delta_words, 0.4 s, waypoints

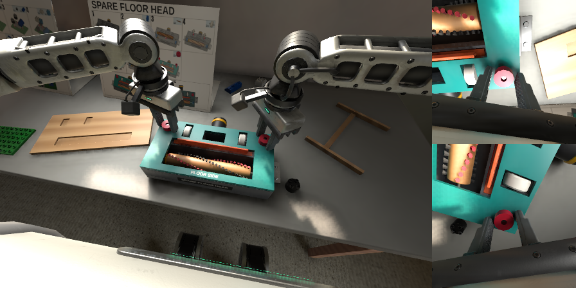R 126 351 266, 0 100 0, -37 0 93, 37. L -133 352 317, 0 100 0, -87 0 49, 37. Base. Head 9 55. Camera 427, 0 81 58, 100 0 0

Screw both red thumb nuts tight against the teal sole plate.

R left 1 ccw 52 L left 1 ccw 52 B500500500 E501500
